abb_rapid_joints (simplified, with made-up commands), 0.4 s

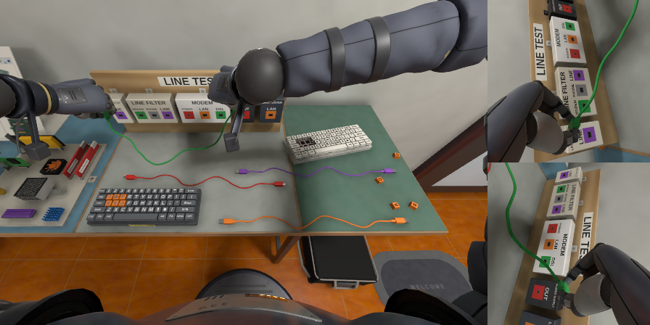R joints 114 21 -105 116 53 -62 34, 529 21 226, 58 -28 -77, 44 90 1, 3, tips 15 34 125, 16 58 126, 6 44 64, -10 43 57, -22 41 52. L joints -14 131 -9 117 38 3 27, 534 370 194, 56 29 -77, -47 88 -1, 2, tips 15 -34 124, 16 -59 126, 7 -45 64, -10 -42 57, -22 -42 52. Torso joints 634. Base. Head 0 54. Camera 123 0 534, 59 0 -81, 0 -100 0
T_ROB_R: MoveAbsJ [114.1,21.0,-105.0,115.9,53.1,-62.2,33.7], v10, fine, tool0;
T_ROB_R: g_MoveTo 2.5;
T_ROB_R: Set_thumb [14.7,33.7,124.6];
T_ROB_R: Set_index [15.7,58.2,125.6];
T_ROB_R: Set_middle [6.4,44.3,64.2];
T_ROB_R: Set_ring [-9.7,42.8,56.6];
T_ROB_R: Set_little [-21.6,40.9,51.9];
T_ROB_L: MoveAbsJ [-14.4,131.3,-9.4,117.4,37.8,2.9,27.4], v10, fine, tool0;
T_ROB_L: g_MoveTo 2.5;
T_ROB_L: Set_thumb [15.1,-34.4,124.3];
T_ROB_L: Set_index [15.6,-58.9,126.1];
T_ROB_L: Set_middle [6.5,-44.9,63.7];
T_ROB_L: Set_ring [-9.7,-42.1,56.8];
T_ROB_L: Set_little [-21.9,-41.5,51.7];
Set_torso [634.4];
Set_base [0.0,0.0,0.0];
Set_head [0.1,53.9];

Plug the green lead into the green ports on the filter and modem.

T_ROB_R: MoveAbsJ [110.1,23.4,-107.3,113.7,51.7,-45.0,20.1], v100, fine, tool0;
T_ROB_R: g_MoveTo 0.0;
T_ROB_R: Set_thumb [16.7,43.7,121.6];
T_ROB_R: Set_index [17.7,49.2,123.6];
T_ROB_R: Set_middle [6.3,44.3,64.0];
T_ROB_R: Set_ring [-9.8,43.0,56.4];
T_ROB_R: Set_little [-21.6,41.9,51.9];
T_ROB_L: MoveAbsJ [-22.2,131.9,-8.3,108.7,30.8,22.8,22.6], v100, fine, tool0;
T_ROB_L: g_MoveTo 0.0;
T_ROB_L: Set_thumb [16.0,-42.2,122.1];
T_ROB_L: Set_index [16.7,-50.7,123.7];
T_ROB_L: Set_middle [6.5,-44.9,63.6];
T_ROB_L: Set_ring [-9.8,-42.3,56.7];
T_ROB_L: Set_little [-21.3,-40.8,52.4];
